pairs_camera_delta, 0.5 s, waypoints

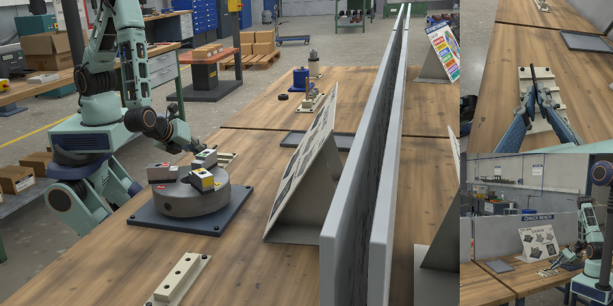R -83 -5 1413, 55 30 78, 83 -31 -47, 7. Base. Camera 540, -7 -93 -35

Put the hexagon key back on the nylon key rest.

position x=+1 y=+16 z=+6 rotation rx=+0.3 ry=+0.1 rz=-0.4 grip=-7 | base forward=+0 left=+0 turn_left=+0.0
